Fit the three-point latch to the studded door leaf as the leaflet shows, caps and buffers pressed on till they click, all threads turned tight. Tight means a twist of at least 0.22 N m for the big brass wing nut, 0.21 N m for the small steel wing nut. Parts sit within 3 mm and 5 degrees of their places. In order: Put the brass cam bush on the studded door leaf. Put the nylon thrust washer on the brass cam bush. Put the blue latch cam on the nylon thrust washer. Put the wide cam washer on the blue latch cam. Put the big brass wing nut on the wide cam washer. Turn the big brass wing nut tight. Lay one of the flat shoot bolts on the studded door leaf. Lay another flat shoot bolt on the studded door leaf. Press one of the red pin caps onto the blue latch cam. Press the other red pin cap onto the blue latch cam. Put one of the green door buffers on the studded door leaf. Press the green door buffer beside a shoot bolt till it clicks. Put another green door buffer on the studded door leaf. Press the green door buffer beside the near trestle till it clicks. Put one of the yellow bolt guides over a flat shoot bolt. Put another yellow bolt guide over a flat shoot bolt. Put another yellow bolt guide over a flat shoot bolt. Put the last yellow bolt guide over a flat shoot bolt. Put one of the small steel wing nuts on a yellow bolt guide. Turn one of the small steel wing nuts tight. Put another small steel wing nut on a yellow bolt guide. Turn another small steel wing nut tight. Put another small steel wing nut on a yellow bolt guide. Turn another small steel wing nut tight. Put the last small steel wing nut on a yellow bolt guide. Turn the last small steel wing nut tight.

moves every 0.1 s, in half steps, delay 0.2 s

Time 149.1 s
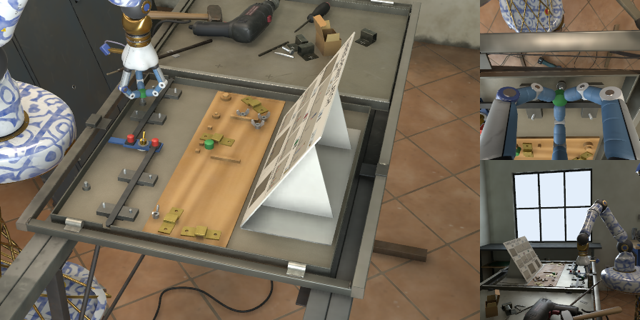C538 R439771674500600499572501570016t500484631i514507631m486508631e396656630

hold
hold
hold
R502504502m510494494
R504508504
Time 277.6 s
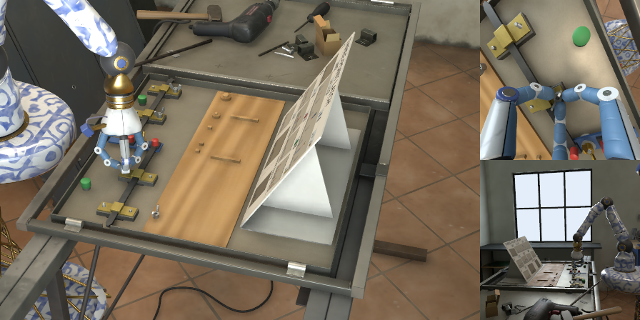C538 R435773601500596473475526593019t500479633i514507631m486509632e382651622

Rm496502500
hold
Ri501501500
hold
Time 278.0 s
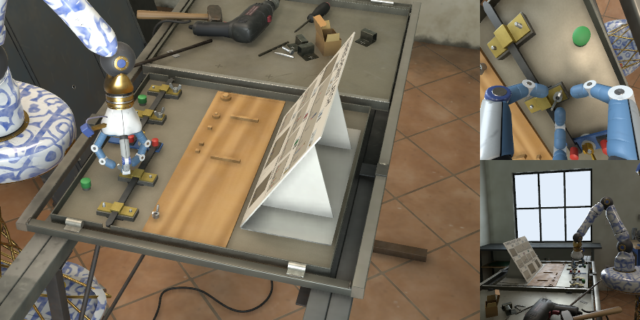C538 R435773601500596473475526593039t500472632i523513632m476514632e382651622

R500498500506494502500
R502494496524468505500
R504490490544444508500
R503490478542448506500
R503494468524474501500
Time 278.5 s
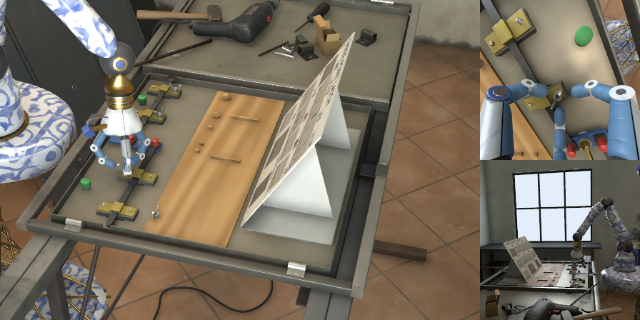C538 R435772601500599484461515591039t500472632i524514632m476514632e379652615

R511500475
R522500495
R523500521500500500500
R508500552
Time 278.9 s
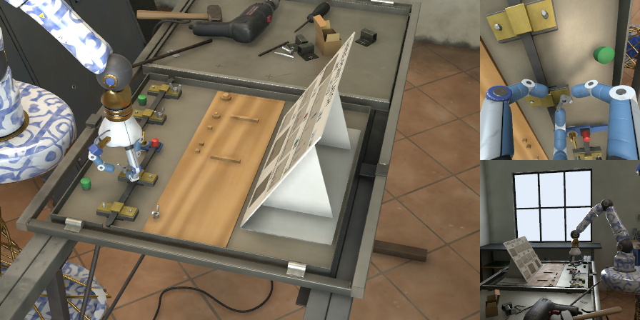C538 R437771597500600499446501584040t500472632i524514632m475515633e378654608

R484500547
R465500518
R457500486i498502500
R461500470i499500500
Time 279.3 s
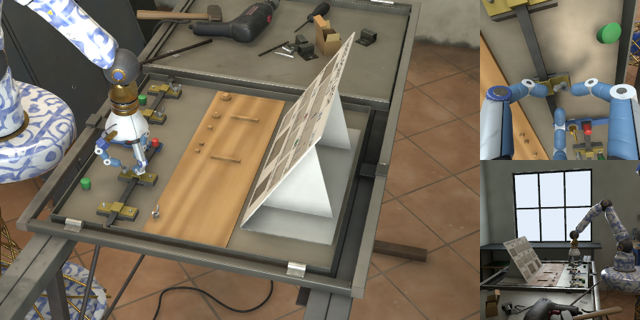C538 R437771604500600499445501584040t500472632i525513632m476514632e377652612

R490500462t500501500
R532500463
R549500482
R538500508
